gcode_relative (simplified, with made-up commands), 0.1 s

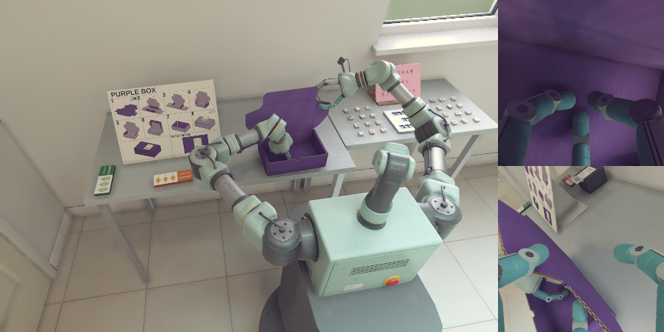R 647 -79 1039, 30 84 -46, 37 -54 -76, 76, tips 0 -45 146, 39 23 147, -42 23 147. L 563 63 821, 34 -32 -89, 62 -63 47, 15, tips 0 16 146, 13 -8 146, -13 -8 146. Base. Camera -358 354 1724, 69 -10 -72, -16 -99 -2

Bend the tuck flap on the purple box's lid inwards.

T1 G91 G1 X-4.1 Y0.2 Z0.3 A0.8 B-6.0 C-0.1 S75.3
T2 G91 G1 X-0.1 Y-0.3 Z0.1 A0.0 B0.0 C0.0 S31.1
